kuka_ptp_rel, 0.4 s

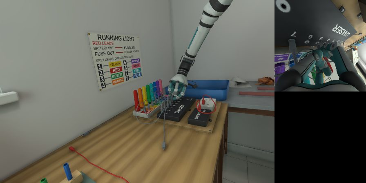R joints 37 53 86 42 60 -130, 597 -219 63, 21 56 -80, 33 73 60, 23, tips 0 31 92, 11 0 141, 10 -6 122, 7 -15 110, -11 -1 142. Torso joints 659. Base. Camera 308 489 319, 59 -77 -24, -80 -58 -13

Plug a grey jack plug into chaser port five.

PTP_REL {A1 0.57, A2 0.67, A3 -0.75, A4 0.43, A5 1.17, A6 -0.41}
GRIP(23.9)
